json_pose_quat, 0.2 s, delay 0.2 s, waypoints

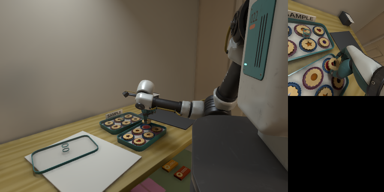R 389 -505 58, 0 0 -100, 15 -99 0, 29, tips 14 17 124, 15 78 125, 6 44 66, -10 42 59, -21 40 53. Base. Camera 158 271 411, 28 -92 -26, -96 -29 -3
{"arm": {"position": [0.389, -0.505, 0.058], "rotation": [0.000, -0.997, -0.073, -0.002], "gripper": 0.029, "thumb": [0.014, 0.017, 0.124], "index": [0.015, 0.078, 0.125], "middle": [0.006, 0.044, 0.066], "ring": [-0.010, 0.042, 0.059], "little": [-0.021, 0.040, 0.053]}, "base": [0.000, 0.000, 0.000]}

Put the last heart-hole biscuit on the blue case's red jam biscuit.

{"arm": {"position": [0.388, -0.506, 0.058], "rotation": [0.002, -0.997, -0.079, -0.001], "gripper": 0.015, "thumb": [0.014, 0.024, 0.123], "index": [0.015, 0.071, 0.125], "ring": [-0.010, 0.041, 0.059]}}
